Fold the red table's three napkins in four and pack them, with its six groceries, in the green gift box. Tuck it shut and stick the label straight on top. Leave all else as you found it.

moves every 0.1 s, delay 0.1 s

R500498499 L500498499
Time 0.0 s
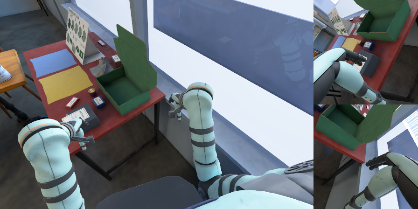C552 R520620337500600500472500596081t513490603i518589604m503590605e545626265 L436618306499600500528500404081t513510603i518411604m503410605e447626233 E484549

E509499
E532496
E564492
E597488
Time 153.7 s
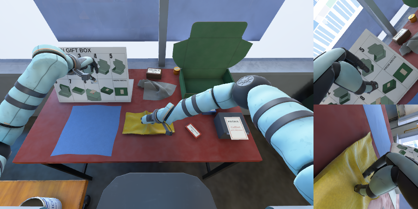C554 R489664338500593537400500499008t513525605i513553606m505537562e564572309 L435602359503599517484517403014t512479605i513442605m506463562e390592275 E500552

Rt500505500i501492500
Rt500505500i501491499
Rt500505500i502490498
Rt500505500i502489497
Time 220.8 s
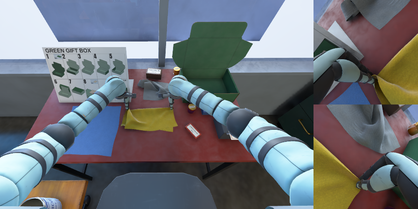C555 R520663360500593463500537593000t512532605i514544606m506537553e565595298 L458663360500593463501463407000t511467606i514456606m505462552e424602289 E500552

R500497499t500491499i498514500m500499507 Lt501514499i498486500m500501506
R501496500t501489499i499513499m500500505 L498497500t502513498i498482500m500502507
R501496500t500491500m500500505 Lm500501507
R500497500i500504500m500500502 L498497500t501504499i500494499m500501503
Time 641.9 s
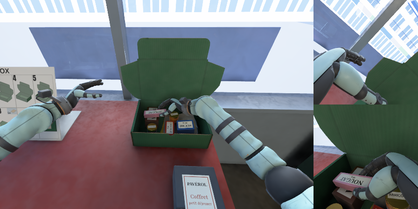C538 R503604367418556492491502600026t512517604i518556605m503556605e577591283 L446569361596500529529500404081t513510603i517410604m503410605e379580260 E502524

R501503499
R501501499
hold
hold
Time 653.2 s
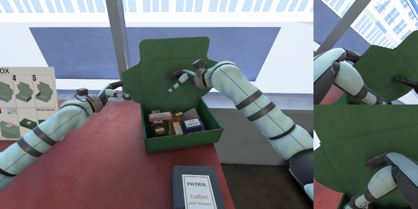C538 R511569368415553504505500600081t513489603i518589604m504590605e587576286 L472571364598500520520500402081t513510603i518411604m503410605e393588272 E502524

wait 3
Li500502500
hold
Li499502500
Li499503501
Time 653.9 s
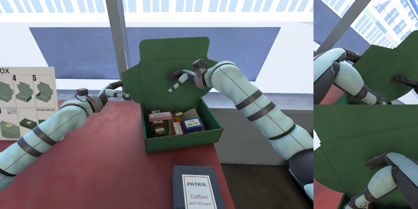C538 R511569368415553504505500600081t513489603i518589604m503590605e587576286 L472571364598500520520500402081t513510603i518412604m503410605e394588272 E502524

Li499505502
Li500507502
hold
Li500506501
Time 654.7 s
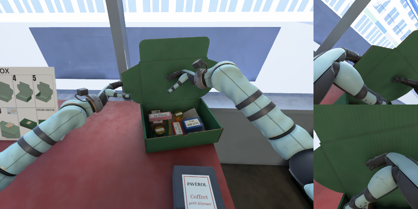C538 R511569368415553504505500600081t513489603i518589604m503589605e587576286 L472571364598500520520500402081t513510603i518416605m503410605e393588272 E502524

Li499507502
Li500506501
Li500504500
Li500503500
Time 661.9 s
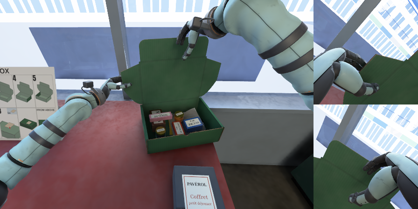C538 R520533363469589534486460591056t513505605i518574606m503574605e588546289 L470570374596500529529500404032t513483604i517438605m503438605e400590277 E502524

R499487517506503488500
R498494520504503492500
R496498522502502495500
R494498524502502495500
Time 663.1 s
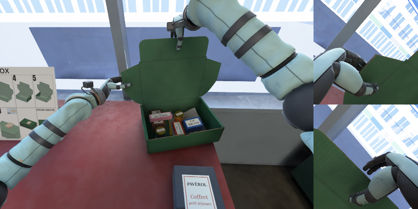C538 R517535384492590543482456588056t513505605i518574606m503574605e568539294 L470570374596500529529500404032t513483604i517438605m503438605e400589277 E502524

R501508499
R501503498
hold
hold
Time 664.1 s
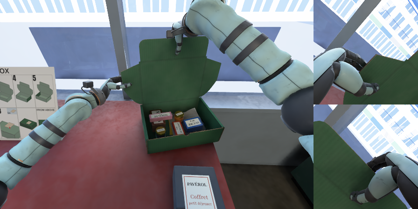C538 R516538384492590543482456588048t513509605i518570606m503569605e569541294 L470570374596500529529500404032t513483604i517438605m503438605e400589277 E502524

Rt500504500i500495500m500495500
Rt500504500i500495500m500495500
Rt500504500i500494500m500495500
Rt500504500i500494500m500495500
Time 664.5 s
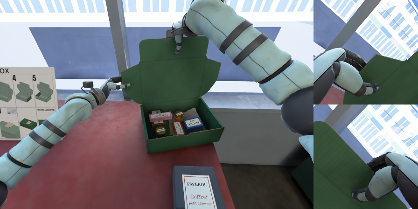C538 R516538384492590543482456588038t513513605i518564606m504563605e569541294 L470570374596500529529500404032t513483604i517438605m503438605e400589277 E502524

Rt500504500i500494500m500495500
Rt500505500i500494500m500495500
Rt500505500i500494500m500495500
Rt500505500i500494500m500495500
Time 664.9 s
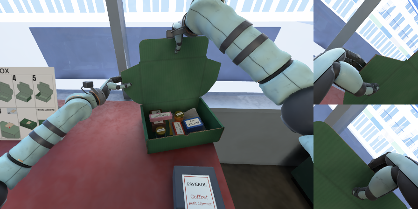C538 R516538384492590543482456588027t513518605i518557606m504557605e569541294 L470570374596500529529500404032t513483604i517438605m503438605e400589277 E502524

Rt500505500i500494500m500495500
Rt500505500i500494500m500495500
Rt499505500i500494500m500495500
Rt499505500i500493500m500495500
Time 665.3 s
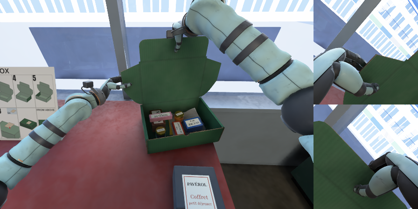C538 R516538384492590543482456588015t513523605i518550606m504551605e569541294 L470570374596500529529500404032t513483604i517438605m503438605e400589277 E502524

Rt500506500i500493500m500495500
Rt500506500m500495500
Rt500501500i500497499m500495500
Rt501512496i499492497m500498498
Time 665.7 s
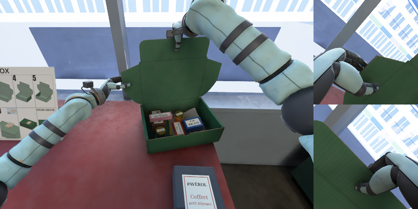C538 R516538384492590543482456588007t512526605i518545606m504546606e569541294 L470570374596500529529500404032t513483604i517438605m503438605e400590277 E502524

Rt503523491i498487495m500496497
Rt504531486i498484492m500494496
Rt504530486m500495497
Rt504530486i500486493
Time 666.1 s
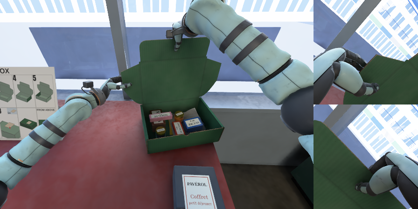C538 R516539384492590542482457588000t512528605i515540605m503541603e569541294 L470570374596500529529500404032t513483604i517438605m503438605e400589277 E502524

Rt504528487m501496498
Rm501495497
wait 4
R500497498
hold
hold
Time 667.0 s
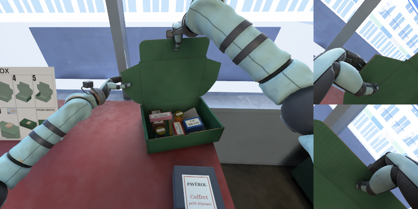C538 R516539384492590542483457589000t513530604i519540605m504541603e569541294 L470570374596500529529500404032t513483604i517438605m503438605e400589277 E502524

hold
hold
R502497496504500501500
R502498495507500502500
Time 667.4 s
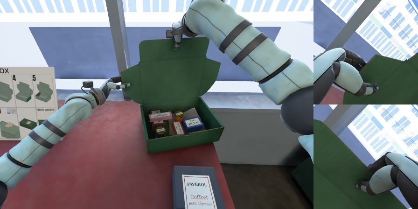C538 R516539384492590542483457589000t513530604i519540605m504541603e569541294 L470570374596500529529500404032t513483604i517438605m503438605e400589277 E502524

R502499494510500502500
R502499493513500503500
R502500492514500503500
R502500492514500503500
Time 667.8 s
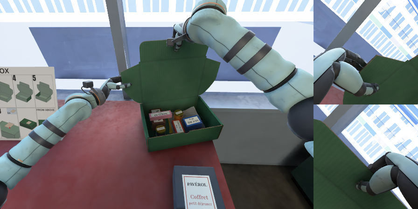C538 R517539382490583554484445582000t513529604i519540605m504541603e575546293 L470570374596500529529500404032t513483604i517438605m503438605e400589277 E502524

R502500492514499503500
R502500492514499503500t503528487i497487493m500494496
R502501492514500503500
R502502492514500503500
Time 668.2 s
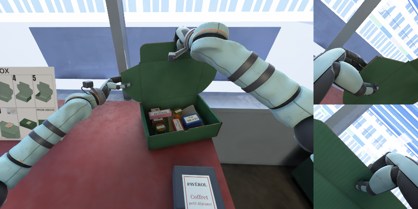C538 R517539380486571569487429570000t513529605i519540605m504541603e581554292 L470570374596500529529500404032t513483604i517438605m503438605e400589277 E502524

R502503492515500502500
R502503492515500502500
R502504492514500503500
R502505492514500503500
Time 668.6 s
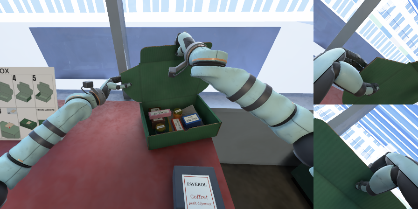C538 R518540378484557581489418556000t513529604i518540604m503541603e585564290 L470570374596500529529500404032t513483604i517438605m503438605e400589277 E502524

R501505493512500502500e502520495
R501504495509500501500
R500502498505500501500i498487494m502492496
hold
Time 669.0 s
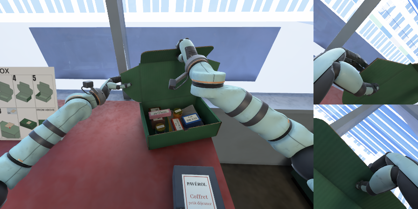C538 R518542375482541590492409540000t513530604i518540605m503542603e586572288 L470570374596500529529500404032t513483604i517438605m503438605e400589277 E502524

hold
hold
R500500498
R501502497502499500500
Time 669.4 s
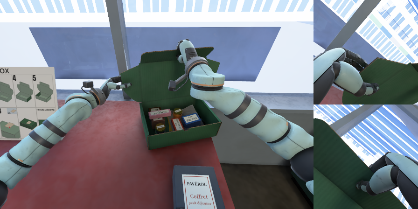C538 R518542375482540590493408539000t513530604i516541605m507542604e586573288 L470570374596500529529500404032t513483604i517438605m503438605e400589277 E502524

R501503496502498500500
R501504495502497500500
R501506496502498501500m497491494
R501507497503499501500
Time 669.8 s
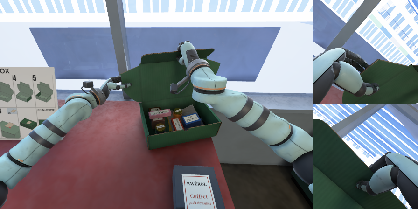C538 R519543373480538590492408537000t513531604i516541605m507542604e588574287 L470570374596500529529500404032t513483604i517438605m503438605e400590277 E502524

R500508498503499500500
R500509498503499501500
R500510499503500501500t503524488i499484492m497489493
R500511500503500501500
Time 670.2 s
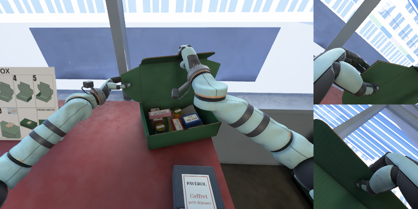C538 R519545372478534591492406533000t513532604i516542605m507543603e589578285 L470570374596500529529500404032t513483604i517438605m503438605e400590278 E502524

R499512501504500501500
R499512502504500501500
R499511502504500501500t503523489i497485493
R499510501504500501500
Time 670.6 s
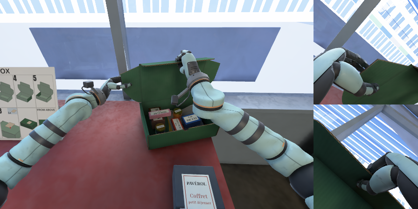C538 R519548371477527594494404526000t513533604i519542605m505542603e587584284 L470570374596500529529500404032t513483604i517438605m503438605e400589278 E502524

R499509500504500501500
R499508500
R499506501500500500500
hold
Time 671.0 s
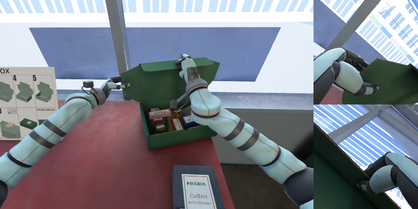C538 R519550371477521595495402520000t513532604i519542605m505542603e586588282 L470570374596500529529500404032t513483604i517438605m503438605e400589278 E502524

hold
Rt502519492i498489495m499492496
Rt501507498i499496499m500497499
Rt500499500i500501500m500501500
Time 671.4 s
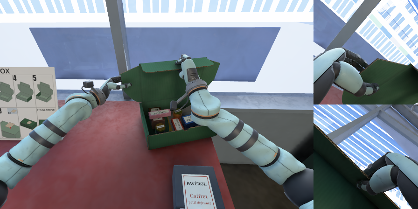C538 R519551371477520595495402519000t513532604i519542605m504542603e586589282 L470570374596500529529500404032t513483604i517438605m503438605e400589278 E502524

Rt500499500i499501500m502501500
Rt500498500i500502500m501502500
Rt500497500i500504501m500502500
Rt500494500i500508500m501506500
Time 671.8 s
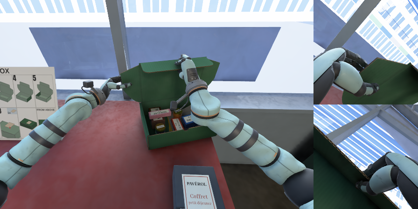C538 R519551371477520595495402520002t513530604i519544606m505545604e586589281 L470570374596500529529500404032t513483604i517438605m503438605e400589277 E502524

Rt500490500i501516498m500514501
Rt500486500i499520496m499521500
Rt500483500i498525493m499525499
Rt500482500i496528493m498527497
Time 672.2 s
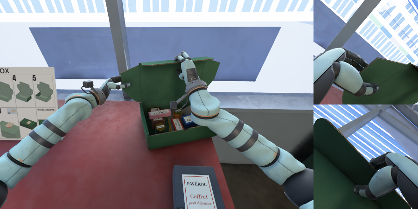C538 R519552371477521595495402520031t513519604i519563605m505563605e586589281 L470570374596500529529500404032t513483604i517438605m503438605e400589277 E502524

Rt500488500i496522494m498522497
Rt500493500i496513497m499504501
Ri498504500m500493502
Ri498498503
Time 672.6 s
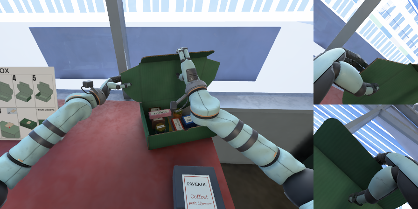C538 R519552371477521595495402521068t513505605i515587598m503584603e586589281 L470570374596500529529500404032t513483604i517438605m503438605e400589277 E502524

Ri499496504
Ri499495504m500496501
Ri500492504
Ri501491504
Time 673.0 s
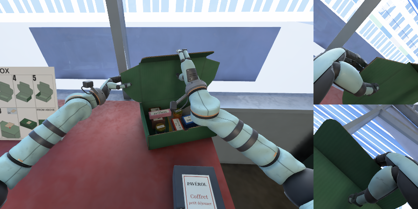C538 R519552371477521595495402521064t513504605i514586602m503575605e586589281 L470570374596500529529500404032t513483604i517438605m503438605e400589277 E502524

Ri502490503m501498500
Ri502491502m501499500
Ri502492501m501500500
Ri502493501m500501500
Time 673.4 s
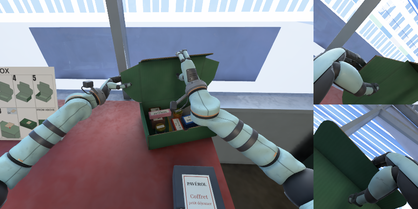C538 R519552371477521595495402521059t513504605i516577605m504574605e586589281 L470570374596500529529500404032t513483604i517438605m503438605e400589277 E502524

Ri502494501
Ri502496501
hold
Ri501498500
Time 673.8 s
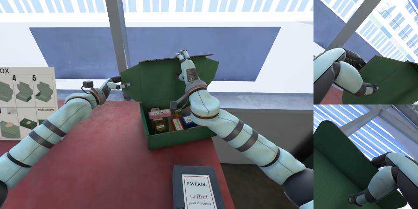C538 R519552371477521595495402521057t513504605i518572606m504574605e586589281 L470570374596500529529500404032t513483604i517438605m503438605e400589277 E502524

Rt500503500i500502500m500497500 L499498498t500504500i500497500m500496500
Rt500505500i500504499m500495500 L492498496t500509500i500491500m500491500
Ri499504499 L485497493t500514500i500486500m500486500
Rt500504500m500495500 L478495491t500514500i500486500m500487500
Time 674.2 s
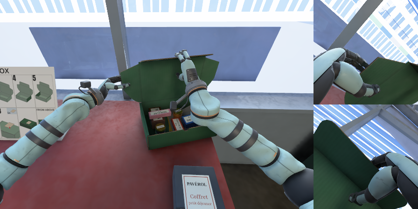C538 R519552371477521595495402521054t513507605i518575606m504572605e586589281 L468570373596500529529500404042t513488604i517433605m503433605e398589276 E502524

Rt500504500m499500500 L477492491500501501500
Rt500504500i500501500 L486487493498501505500t500505500
Rt500504500m500501500 L496482497496502509500
Rt499504500 L501475500494502511500
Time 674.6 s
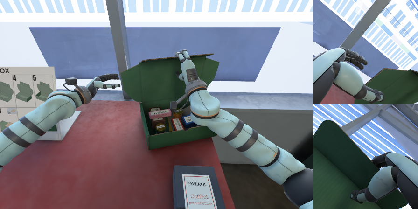C538 R519552371477521595495402521051t513511605i518577605m503572605e586589281 L460566371596506528528499404065t513500605i517422605m503422605e390581273 E502524

Rt499504500 L502469502493502513500
L502467502493503514500
Rt500503500 L503468502493503514500
Rt500503500 L504472502493502514500
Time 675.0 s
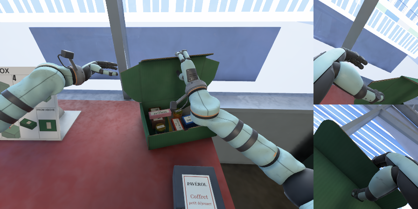C538 R519552371477521595495402521048t512515605i518578605m503572606e586589281 L460556372594524523525495403065t513500605i517422605m503422605e389566277 E502524

Rt500503500 L507476501493502514500
Rt500503500 L513479500493503514500
Rt500503500 L520480500493503515500
Rt500503500 L526481499493502515500
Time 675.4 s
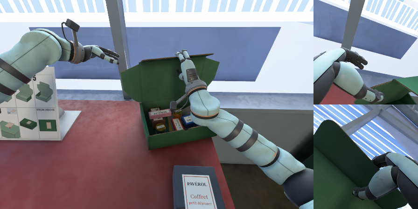C538 R519552371477521595495402521045t513518605i518578605m503572606e586589281 L464545373587547514522489403065t513500605i517422605m503422605e394553283 E502524

Rt500503500 L529483499493502514500
Rt500503500 L530485499493502514500
Rt500503500 L529488500493502514500
Rt500503500 L527492500494502513500
